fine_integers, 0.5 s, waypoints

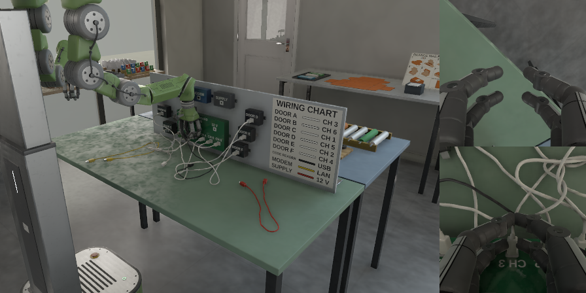R 520 -219 80, 8 1 -100, -5 100 1, 0, tips 19 -2 146, 18 6 147, -18 11 146, -18 -13 145. L 348 503 186, 0 -1 -100, 72 69 0, 24, tips 19 20 147, 18 -20 147, -18 -20 147, -18 21 147. Base. Camera -581 -1344 665, 70 60 -37, 65 -76 0
51954,-21853,8000,-750,30650,124,0,1881,-215,14618,1842,644,14688,-1842,1063,14578,-1842,-1251,14548,34809,50320,18575,12261,28854,-44,2386,1862,1993,14673,1842,-1993,14652,-1842,-2014,14659,-1842,2056,14662,0,0,0

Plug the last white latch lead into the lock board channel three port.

52034,-21813,8222,-754,30612,122,2439,1885,-1911,14643,1842,2257,14662,-1842,2157,14687,-1842,-2145,14677,34783,50335,18562,12259,28852,-58,2401,1862,2055,14698,1842,-2017,14622,-1842,-2063,14715,-1842,2103,14698,-30,6,-1
